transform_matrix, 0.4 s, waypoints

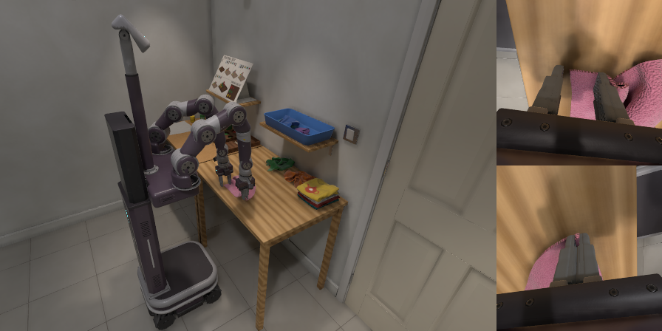R 370 -211 42, 1 4 -100, -100 8 0, 4. L 360 -8 20, 4 -4 -100, 99 -10 5, 41. Base. Camera -288 -1237 951, 48 72 -50, 84 -54 2
right matrix: -0.077 -0.997 0.007 0.370 -0.996 0.078 0.035 -0.211 -0.036 -0.004 -0.999 0.042; gripper: 0.004
left matrix: 0.098 0.994 0.043 0.360 0.995 -0.097 -0.037 -0.008 -0.033 0.046 -0.998 0.020; gripper: 0.041
base: 0.000 0.000 0.000

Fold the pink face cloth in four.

right matrix: -0.081 -0.997 0.007 0.370 -0.996 0.081 0.035 -0.211 -0.035 -0.004 -0.999 0.042; gripper: 0.002
left matrix: 0.098 0.994 0.042 0.360 0.995 -0.097 -0.037 -0.007 -0.033 0.046 -0.998 0.018
